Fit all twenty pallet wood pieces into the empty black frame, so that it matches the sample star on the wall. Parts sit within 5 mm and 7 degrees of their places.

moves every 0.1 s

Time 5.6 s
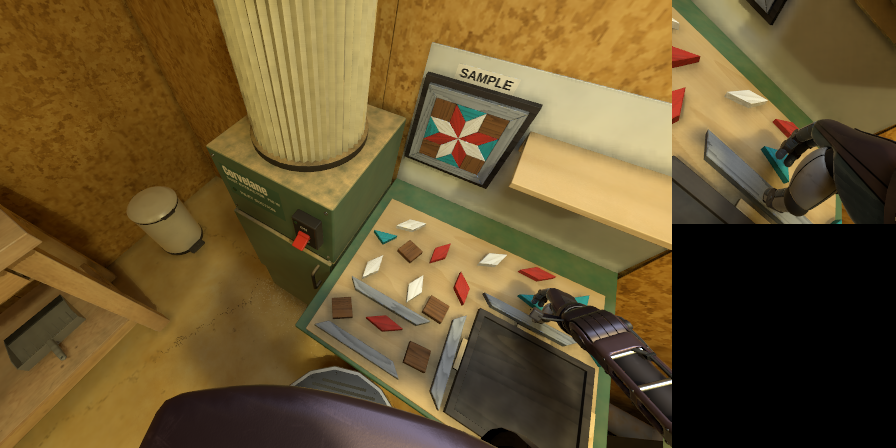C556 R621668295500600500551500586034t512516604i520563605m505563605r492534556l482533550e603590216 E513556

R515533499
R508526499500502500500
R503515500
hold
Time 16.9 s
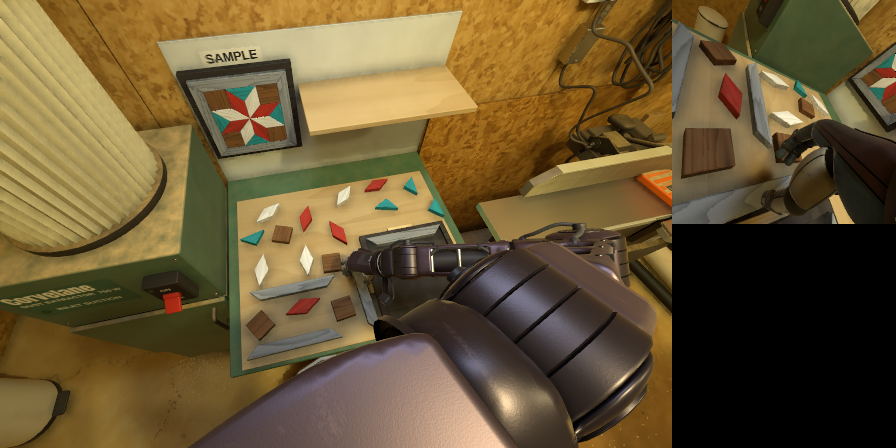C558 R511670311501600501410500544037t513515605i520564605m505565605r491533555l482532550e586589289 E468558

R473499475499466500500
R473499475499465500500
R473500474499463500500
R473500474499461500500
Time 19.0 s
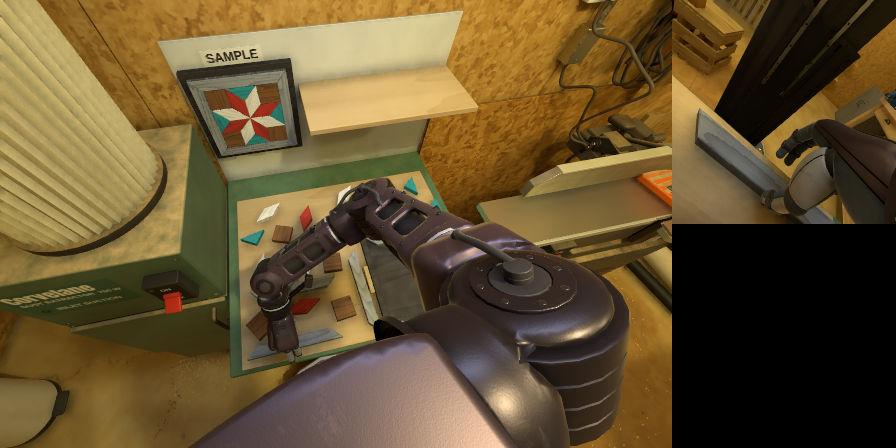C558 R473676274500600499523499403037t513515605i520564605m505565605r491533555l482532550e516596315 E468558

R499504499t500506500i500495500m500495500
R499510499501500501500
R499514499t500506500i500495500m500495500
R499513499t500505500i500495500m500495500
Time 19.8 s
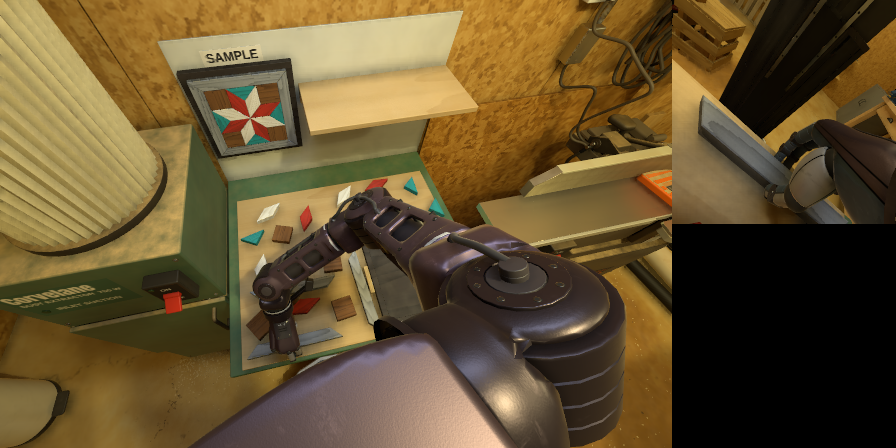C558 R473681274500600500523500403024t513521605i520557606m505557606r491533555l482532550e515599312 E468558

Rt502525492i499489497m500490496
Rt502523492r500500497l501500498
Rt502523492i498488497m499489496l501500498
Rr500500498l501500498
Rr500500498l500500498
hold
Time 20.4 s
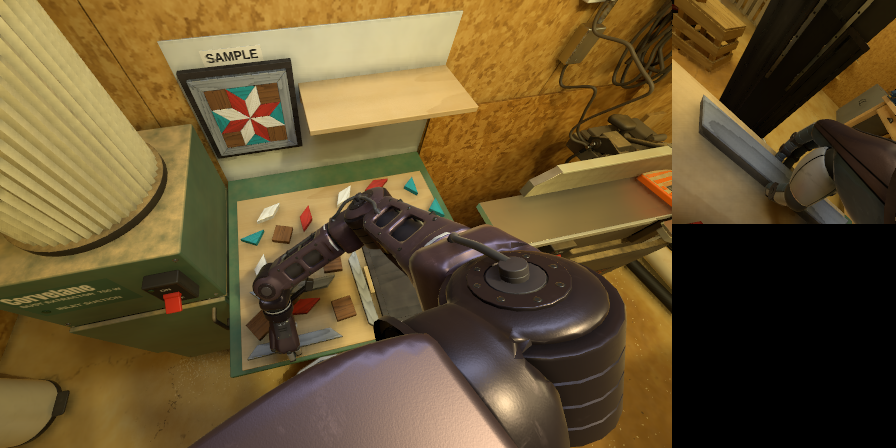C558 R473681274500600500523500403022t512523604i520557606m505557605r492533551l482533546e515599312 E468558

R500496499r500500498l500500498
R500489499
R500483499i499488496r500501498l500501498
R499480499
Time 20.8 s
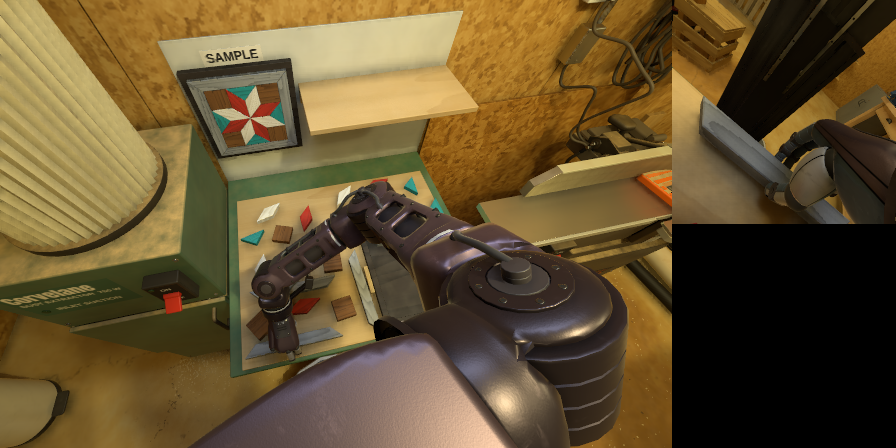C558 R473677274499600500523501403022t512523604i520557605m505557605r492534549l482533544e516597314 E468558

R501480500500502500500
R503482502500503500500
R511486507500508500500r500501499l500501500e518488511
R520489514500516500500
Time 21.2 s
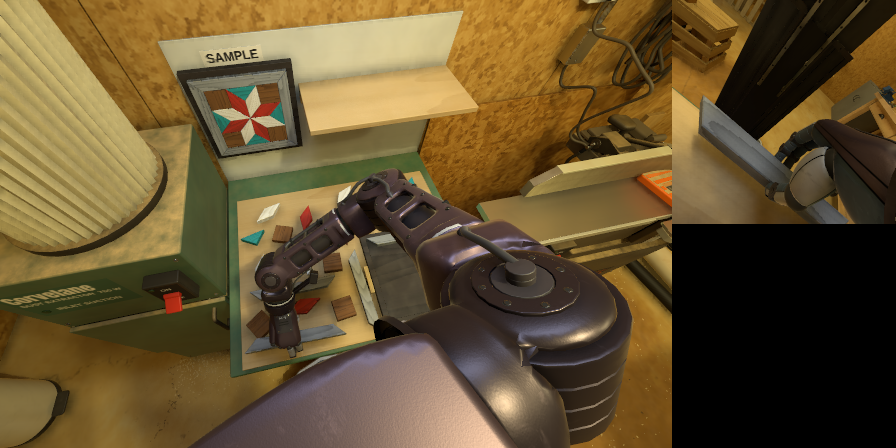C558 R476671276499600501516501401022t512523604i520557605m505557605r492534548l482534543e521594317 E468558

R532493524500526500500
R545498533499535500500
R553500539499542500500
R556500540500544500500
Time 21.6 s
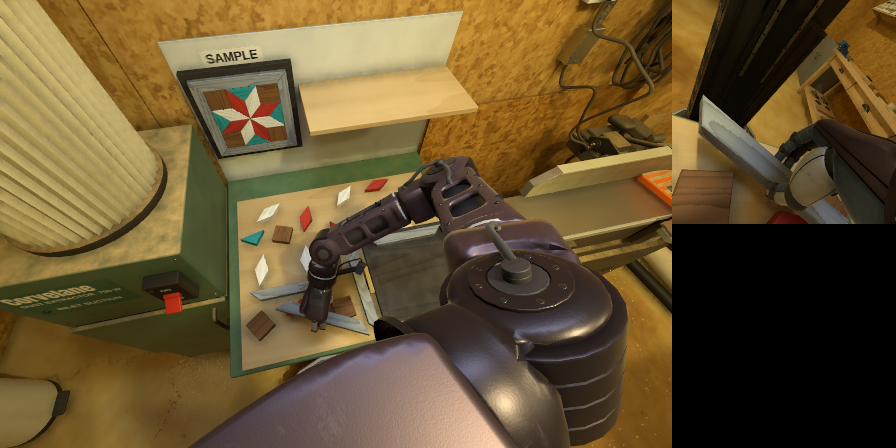C558 R493670289499600500467500405022t512523604i520557605m505557605r492535548l482534543e546588319 E468558

R555500540500544500500e572475485
R555500540500544500500e564473481
R554500541500544500500e555475478
R555500540500543500500e547477476
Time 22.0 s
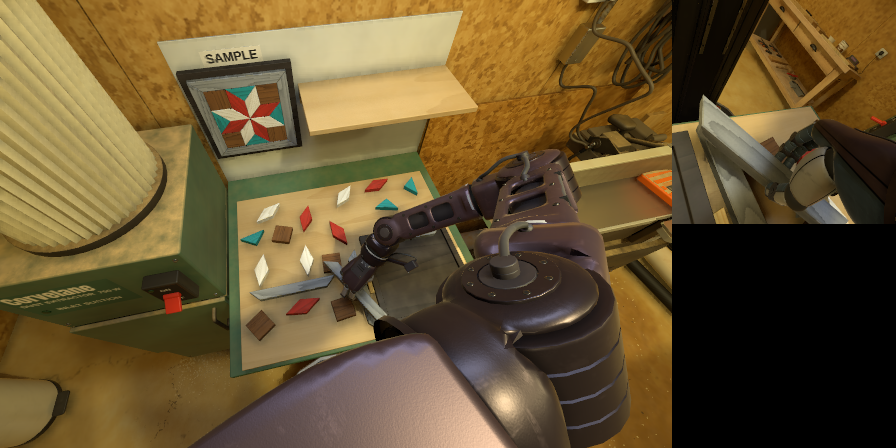C558 R514669306499600500420500441022t512523604i520557605m505557605r492535548l482534543e572578313 E468558

R550502537500539500500
R540505530500531500500
R525508520501521500500
R514509511501512500500
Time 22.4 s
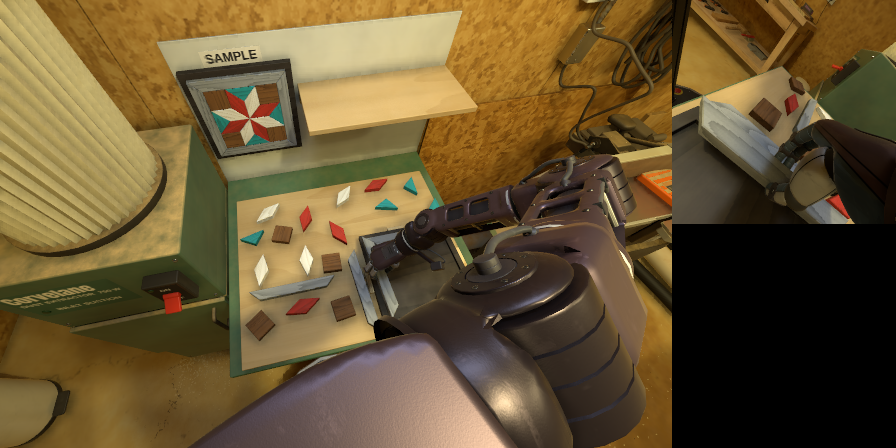C558 R529672316499600500403499475022t512523604i520557605m505557605r492535548l482534543e582573305 E468558

R506508505500506500500
R502504501
hold
hold
hold
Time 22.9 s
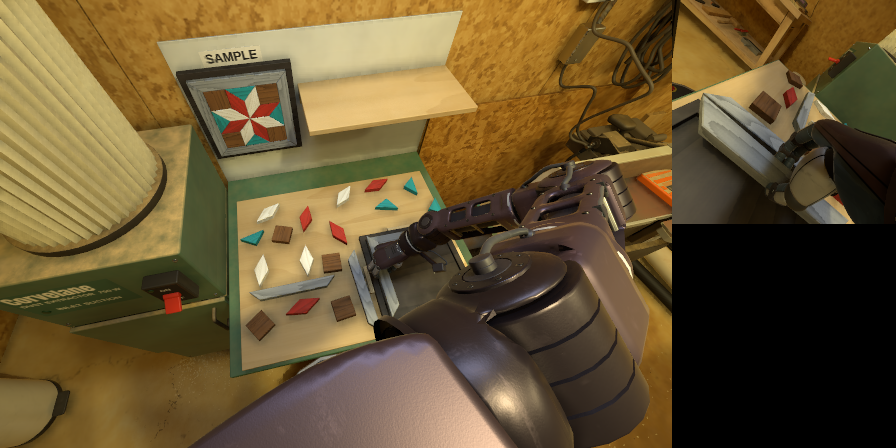C558 R530673317499600500402499479022t512523604i520557605m505557605r492535548l482534543e583575304 E468558

hold
R498501500501500499500
R498503501
R498505501
R499507500
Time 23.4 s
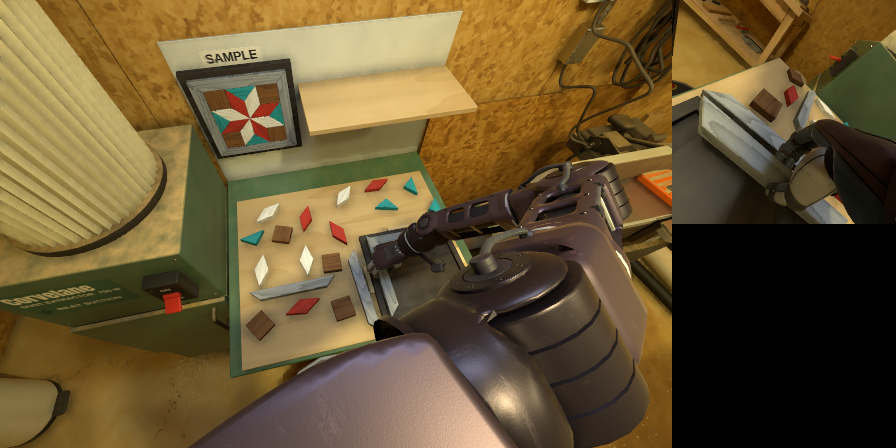C558 R530674318500600501402500479022t512523604i520557605m505557605r492535548l482534543e582576305 E468558

R499507500
R500506500
R500505500500501499500
R500505500
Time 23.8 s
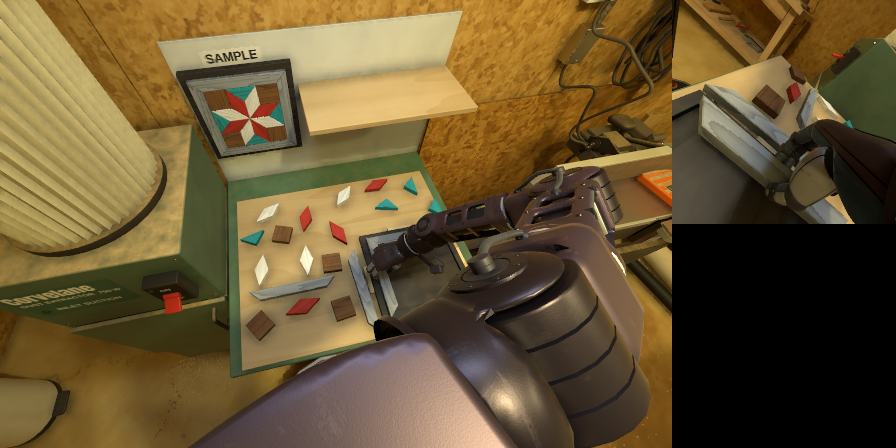C558 R530677318500600501402500479022t512523604i520557605m505557605r492535548l482534543e581578304 E468558

R498505500
R498505500
hold
R498501499
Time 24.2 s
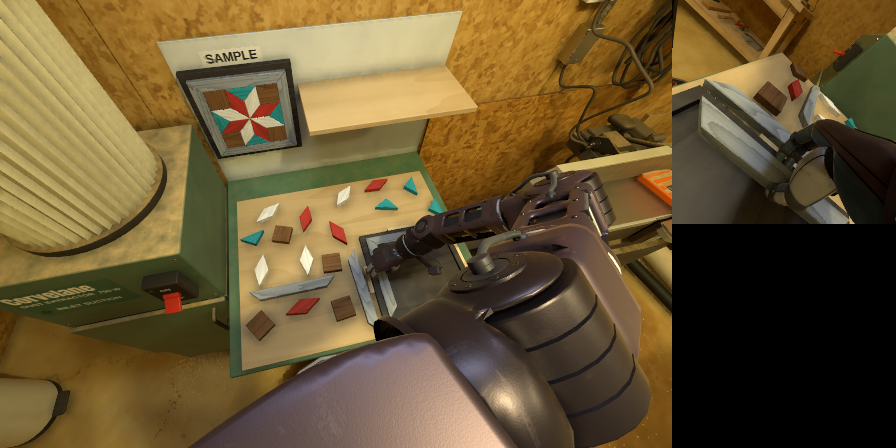C558 R530679318501600501402501479022t512522605i520557605m505557605r492535548l482534543e580579304 E468558

hold
hold
Rt502512497i499494499m500495498
R498499499t500501500i500501500m500501500
R499497499t500498500i500503500m500502500
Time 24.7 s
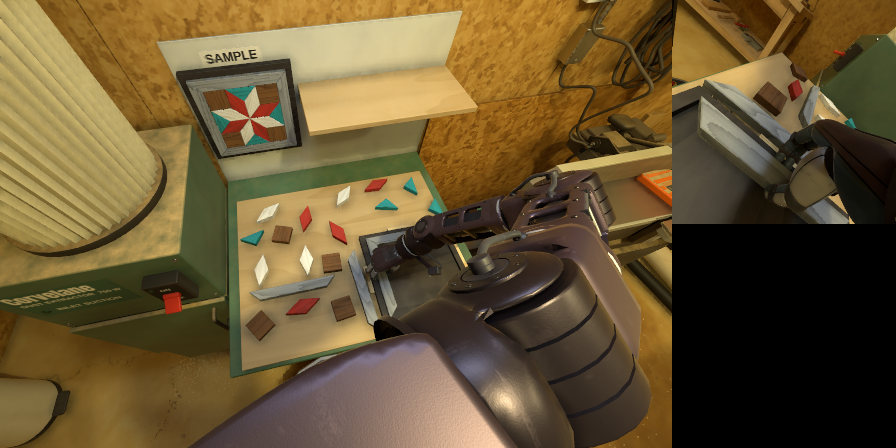C558 R530679318501600501402501479025t512520605i520557605m505558605r492535548l482534543e580579304 E468558

R499495499t500497500i500505500m500504500
R499491500t500493499i500507500m500507500r500500502l500500501
R499487500i500505500m500505500r500499503l500499503
R496484499500498500500t500497500
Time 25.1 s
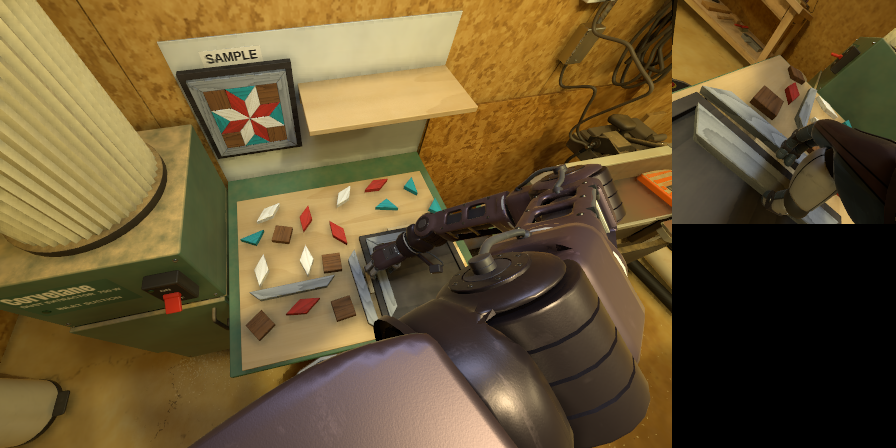C558 R530675318501600501402501479038t512514604i520564605m505564605r492534550l482534545e582577305 E468558

R493482498500495500500r500499505l501498503
R482484497500487500500l501499503
R471488495500479500500r500501503e484500516
R456494493499469500500r500500501
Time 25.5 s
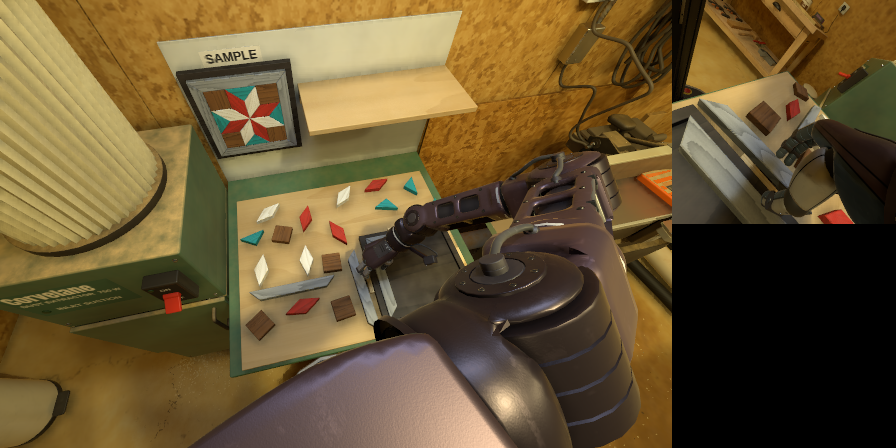C558 R522670317500600501409500460038t512514605i520564605m505564605r492534554l482532549e580574308 E468558

R446497492499461500500r500500501l500500501
R441499491500457499500l500500501
R439499491500456499500
R440500490500456499500e430519522
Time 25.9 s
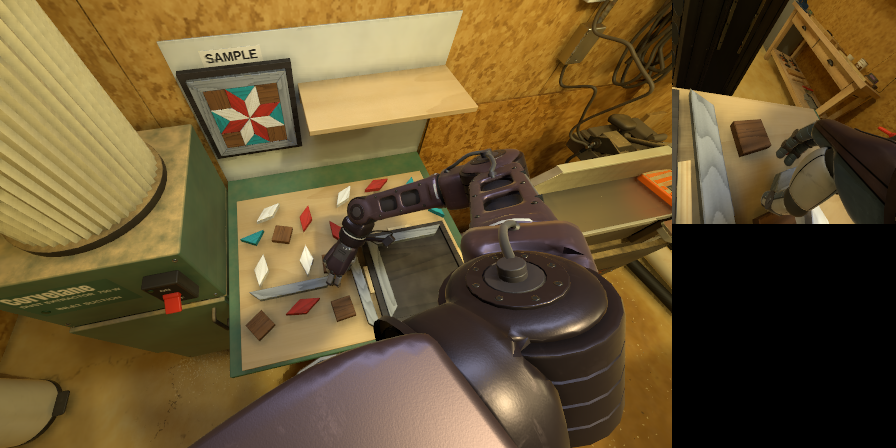C558 R499669313500600501445501416038t512514605i520564605m505564605r492534555l482532550e561582317 E468558

R441500490500457500500e424515517
R440499490500456500500
R442500491500458500500
R451505492500465500500
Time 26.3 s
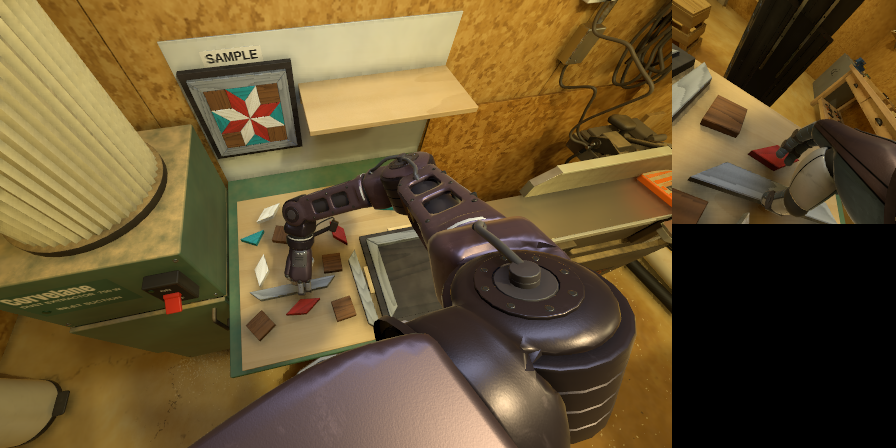C558 R477670310500600500500500400038t512514605i520564605m505564605r492534555l482532550e530588322 E468558

R463510493500474500500e438508489
R478515495500484500500e455505489
R488515497501491500500
R495511498501496500500
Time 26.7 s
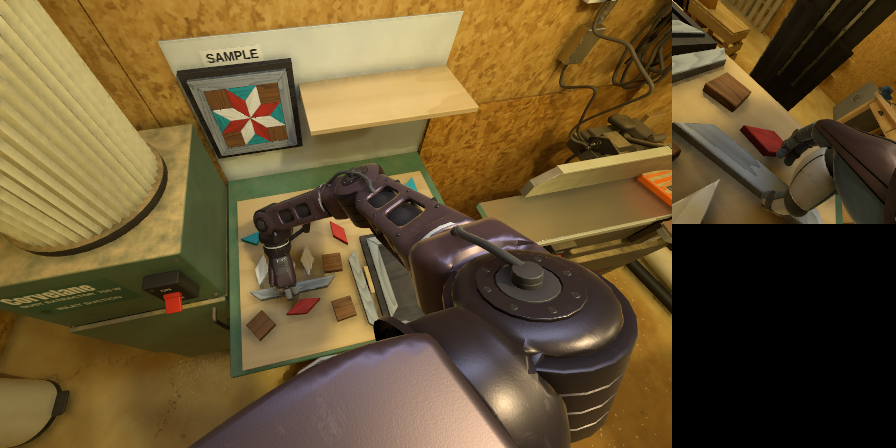C558 R469675308500600500521500402038t512514605i520564605m505564605r492534555l482532550e511590317 E468558

hold
hold
hold
hold
R500506500t500505500i500495500m500495500
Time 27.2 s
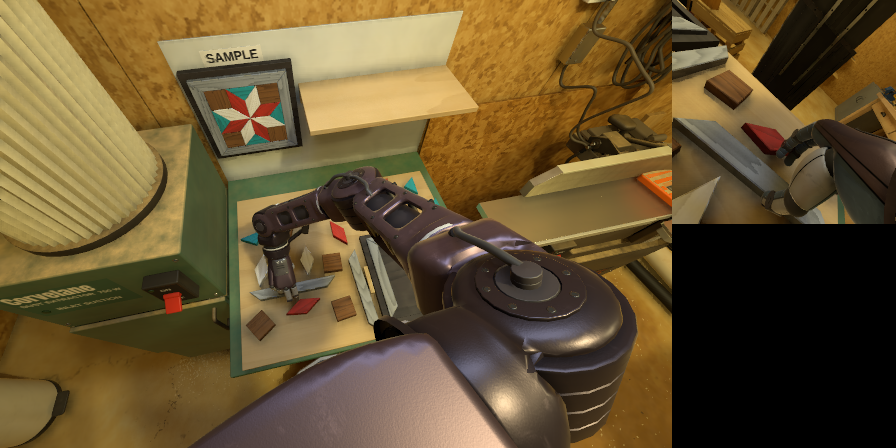C558 R469676308500600500522500402037t512514605i520564605m505564605r492534555l482532550e510591316 E468558

R501512501
R501514500500501499500t500505500i500495500m500495500
R500511499t500505500i500495500m500495500
R500507499t500505500i500495500m500495500
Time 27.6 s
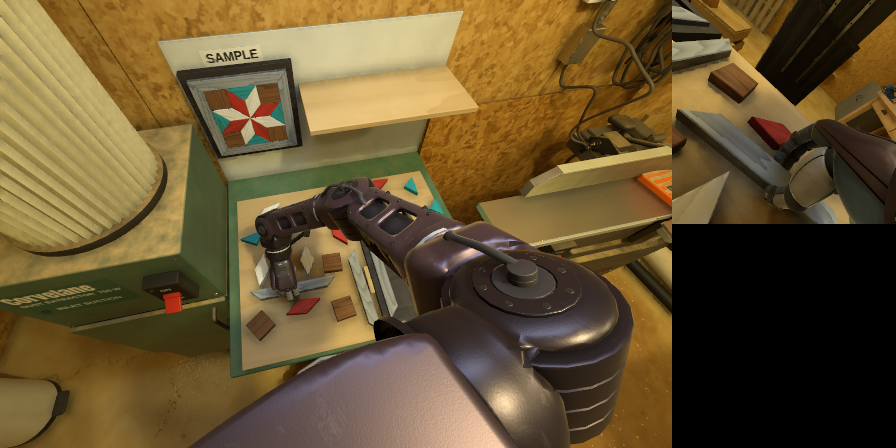C558 R469681309501600500521500402025t512520605i520558605m505558606r492534555l482532550e507594313 E468558

Rt501500500i500495500m500500499
R500501499t501508498i499497499m500497498
Rt502517495i499494498m500493497r500500498l500501498
Rt502524492i499491497m500490497l501500498
Ri499490497r500500497l501500498
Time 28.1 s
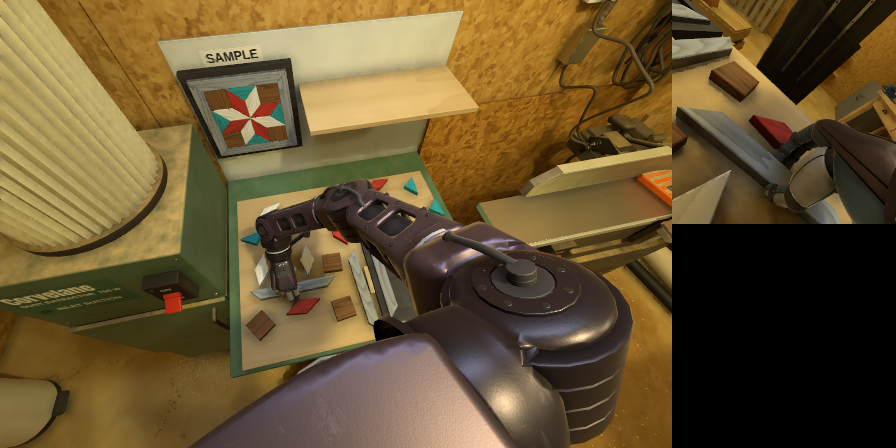C558 R469681309501600500521500402023t513522604i520557605m506557605r492534554l482533548e507595313 E468558

Ri499489497m499489497l501500498
Rm499489496r500500498
Rr500500498l500500498
R500499499
R500493499r500500498l500500498
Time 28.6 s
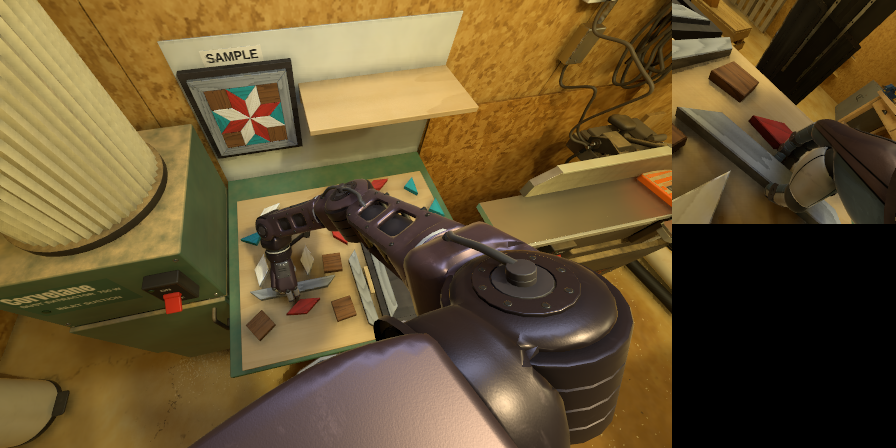C558 R469681309501600500521500402022t512522604i520556605m505556605r492533550l482533545e507595313 E468558

R499485499
R499480499
R499478499r500501498l500501499
R500478499e509484513
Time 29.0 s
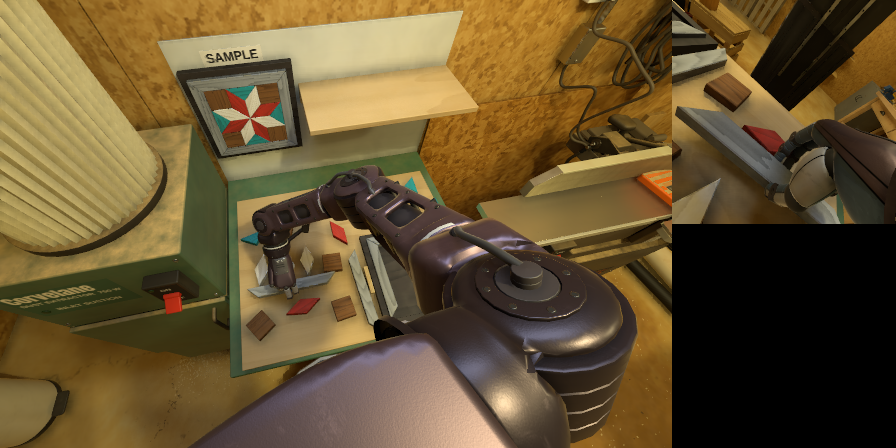C558 R469675309500600500521500402022t512522604i520556605m505556605r492534549l482533544e511591317 E468558

R500477500e506481514
R500474499e505477515
R499471499500500500500r499501499l500501500e507478514
R499476499e506484510
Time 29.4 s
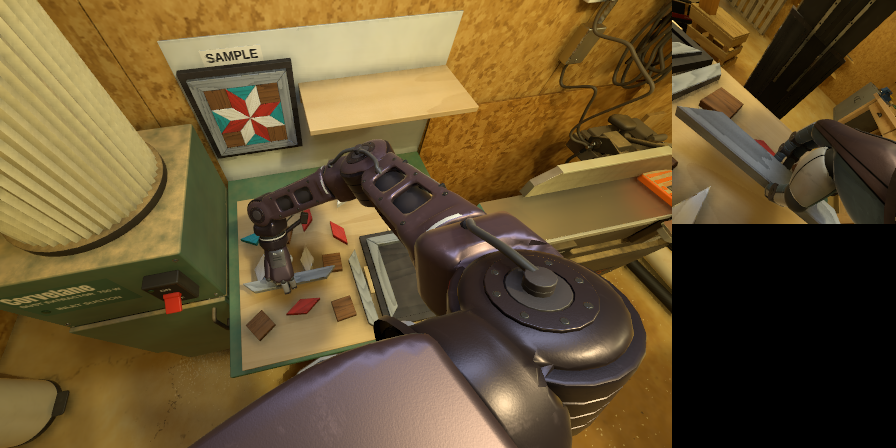C558 R469663309500600501521501402022t512522604i520556605m505556605r492535547l482534543e513582322 E468558

R500486499e504491505
R500495498
R500498499
hold
hold
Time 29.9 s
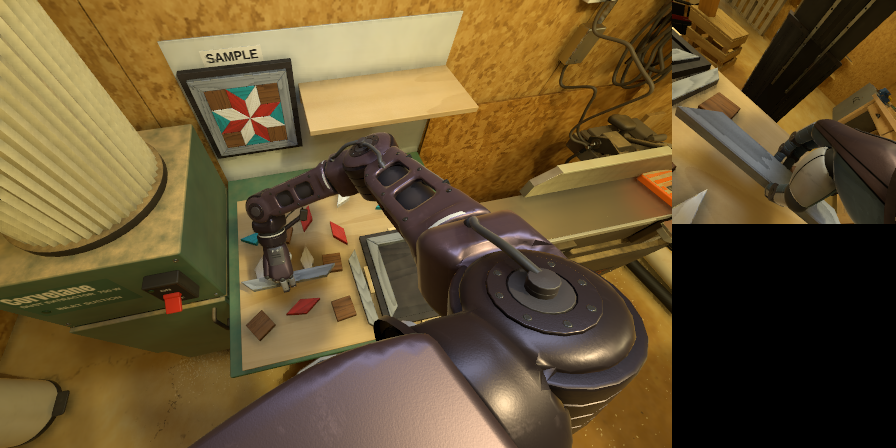C558 R469661309500600500521500402022t512522604i520556605m505556605r491535547l482535543e514580324 E468558

hold
hold
R500500498
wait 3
R500502499
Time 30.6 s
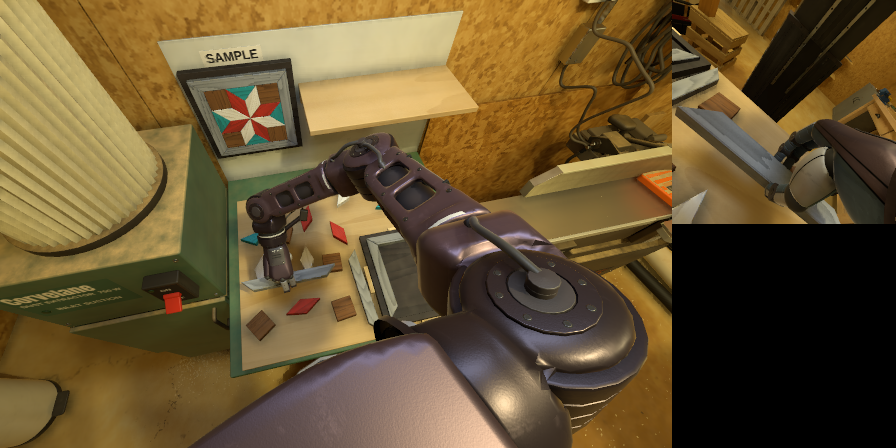C558 R469662309500600500521500402022t512522604i520556605m505556605r491535547l482535543e514580324 E468558

R500508499e500509500
R499516499e500517500
R499520499e501521501
R499516499e501518501
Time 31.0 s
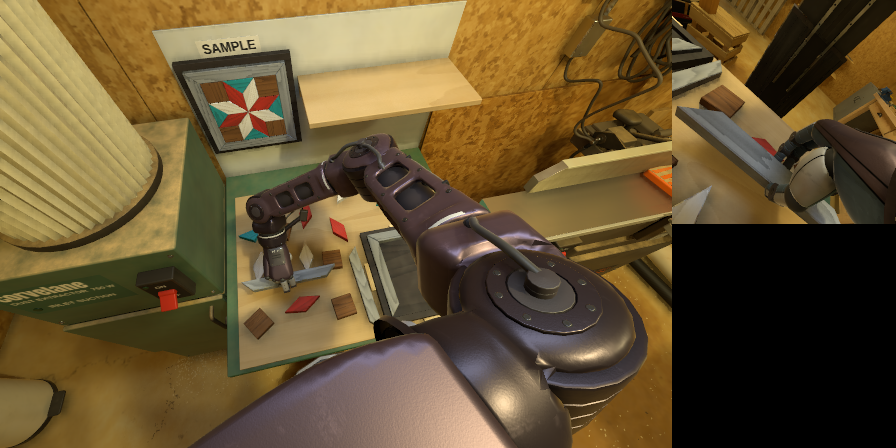C558 R469662309500600500521500402022t512522604i520556605m505556605r491535547l482535543e514580324 E468558

R500509499
hold
hold
hold
hold
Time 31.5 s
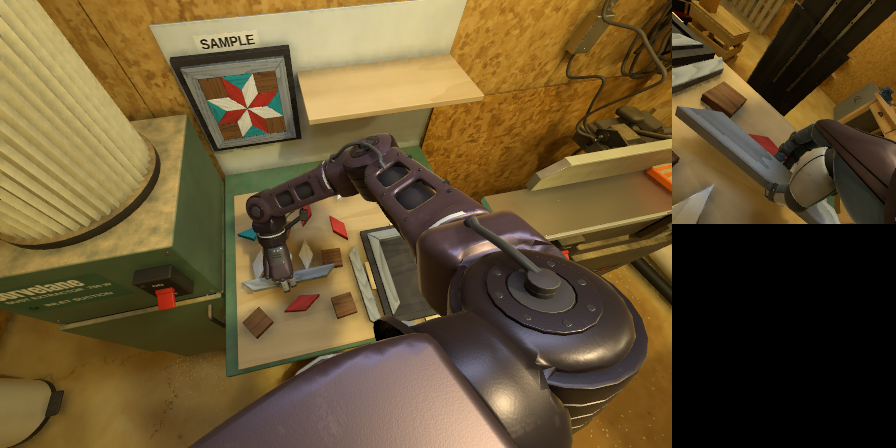C558 R469662309500600500521500402022t512522604i520556605m505556605r491535547l482535543e515581324 E468558

R501500498500502500500
R504500496500505500500
R511499491500512501500
R518499486500520501500
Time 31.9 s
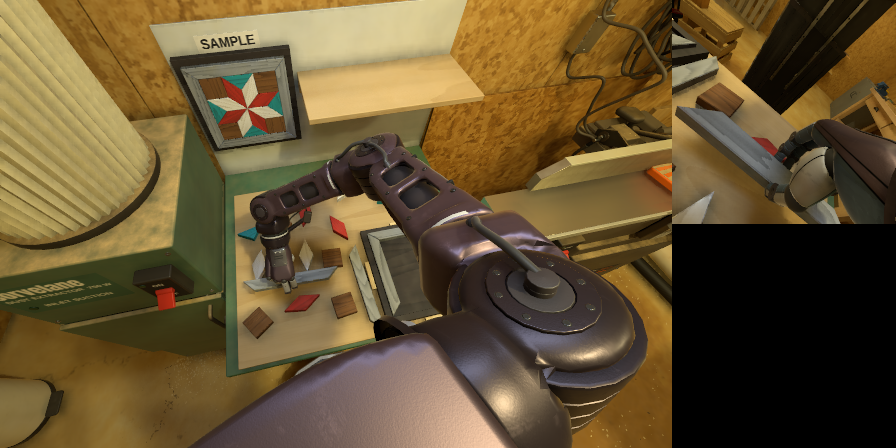C558 R471662307500600500514500401022t512522604i520556605m505556605r491535547l482535543e519581324 E468558

R529500481500531500500
R538500477500540500500e566492503
R544500476500544500500e572489498
R545499478500545500500e571487492
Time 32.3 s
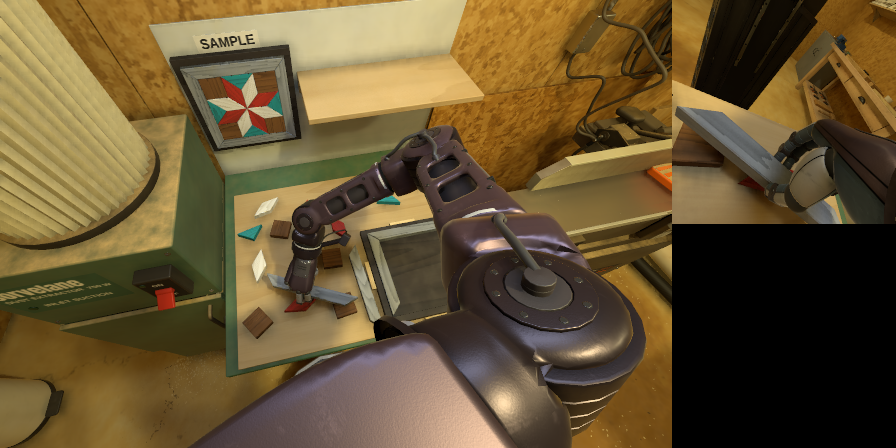C558 R484662300500600501466501406022t512522604i520556605m505556605r491535547l482535543e541578326 E468558

R546500480499546500500e568487485
R545500482499545501500e564487480
R543500485499542501500e561491473
R540499486499539500500
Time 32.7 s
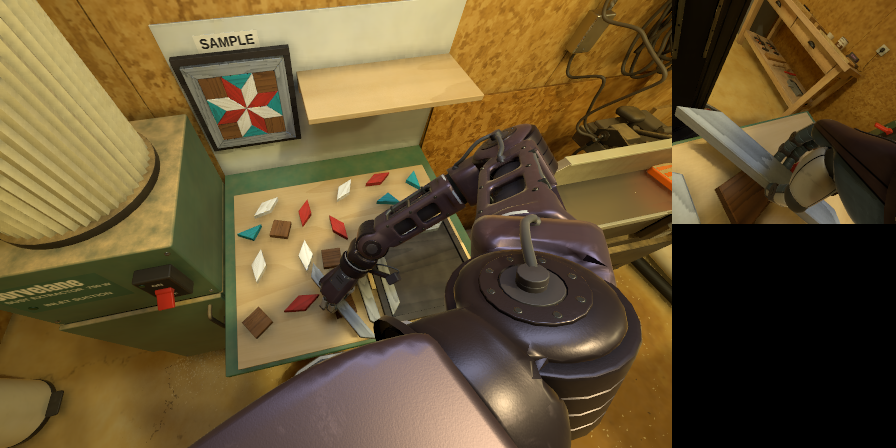C558 R502662293500600500419500442022t512522604i520556605m505556605r491535547l482535543e567573318 E468558

R536499490500536500500
R532500493500532500500
R530500496500529500500e536494466
R529500497500527500500e528491471
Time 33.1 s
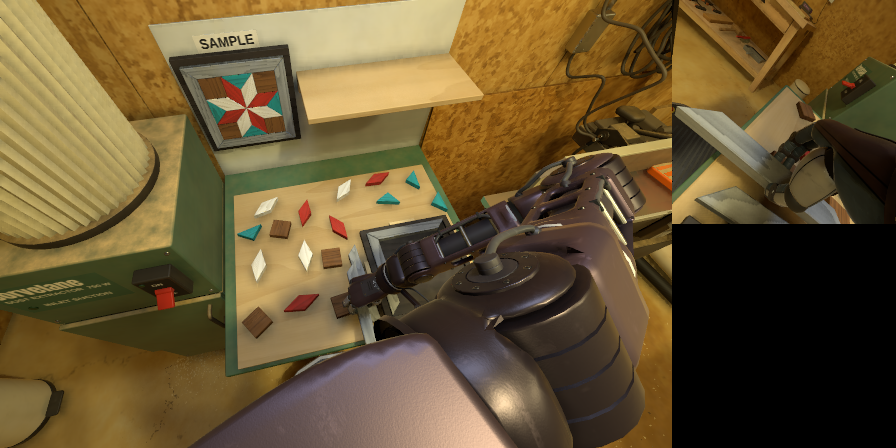C558 R515661291500600500402500483022t512522604i520556605m505556605r491535547l482535543e585572304 E468558

R528500498500526500500e524490473
R529501499500527500500e520490476
R530501500500528499500e516489481
R534500501500533499500e514487483
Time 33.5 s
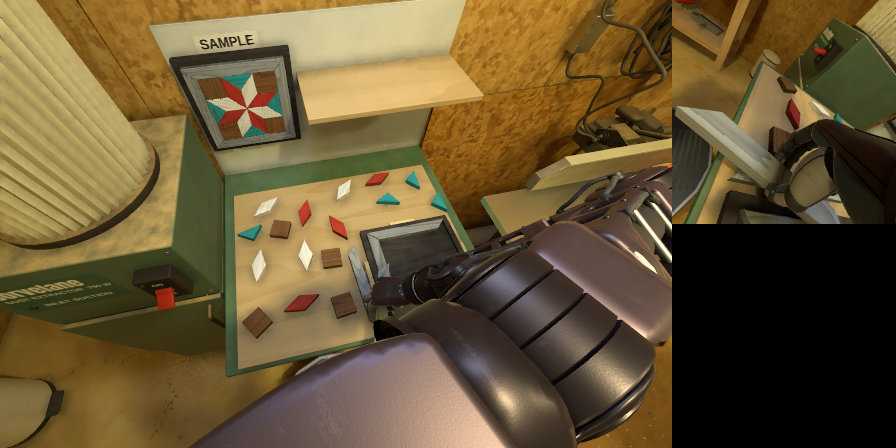C558 R527662290500600500402500518022t512522604i520556605m505556605r491535547l482535543e593568295 E468558

R540500503501538500500e511485488
R544500504501542501500
R545500507501544501500
R546500510500545500500
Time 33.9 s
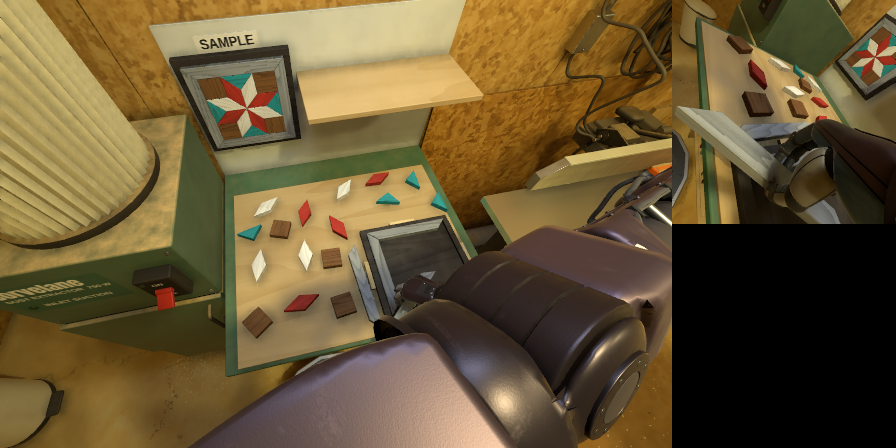C558 R543662292499600500425499566022t512522604i520556605m505556605r491535547l482535543e596563292 E468558

R547500512500546499500
R540503511500539499500
R531507509500531499500
R520509506500520499500
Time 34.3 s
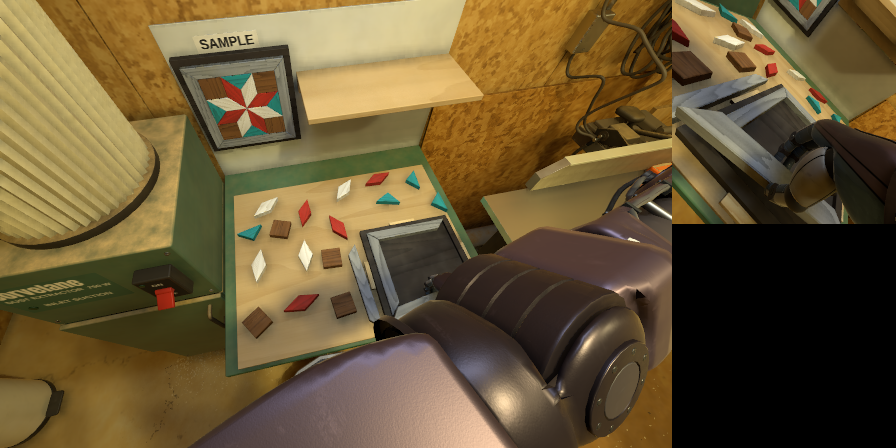C558 R559663296499600500468500595022t512522604i520556605m505556605r491535547l482535543e597561291 E468558

R511510504500512499500t503522493i498488497m500490497r500501500
R504507502
hold
hold
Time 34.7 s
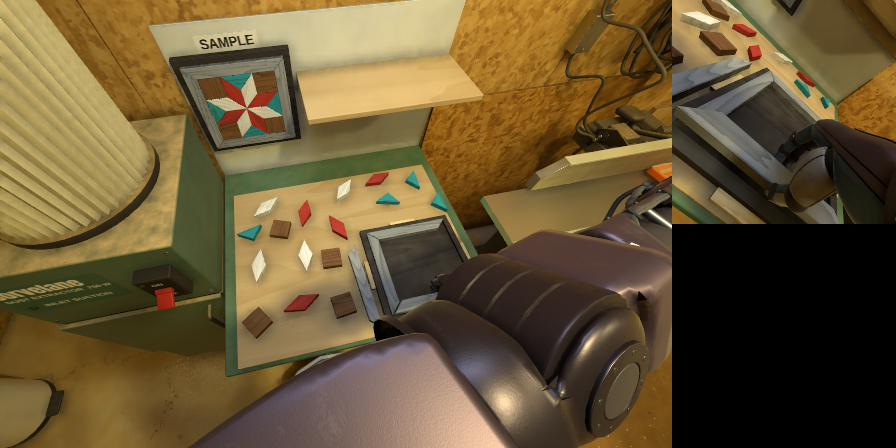C558 R562665298499600500478500598022t513522604i520556606m506557605r491536547l482535543e597564289 E468558

hold
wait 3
R499500501
hold
hold
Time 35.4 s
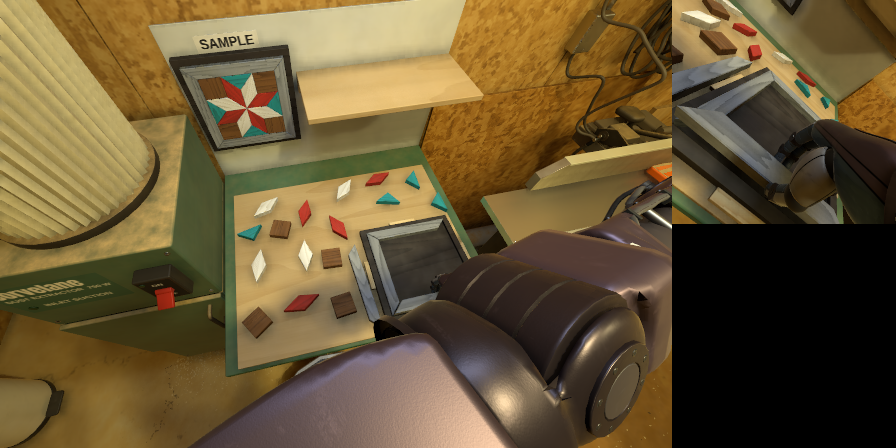C558 R562666298500600500478500598022t513522604i520556606m506557605r491536547l482535543e597564289 E468558

hold
R499499500502501499500
R500498500503501499500
R500500499503501499500
R499502499
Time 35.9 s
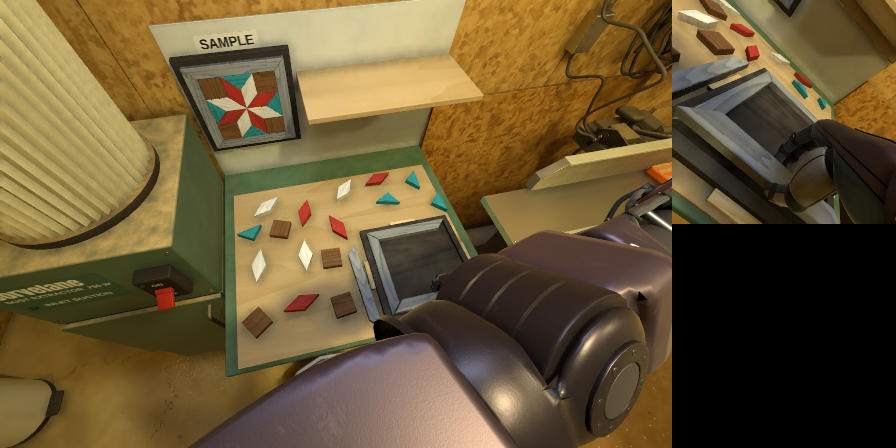C558 R562665298501600503479497598022t513522604i520556606m506557605r491536547l482535543e597564288 E468558

R499506500
R499507500
R498507501
R497506501
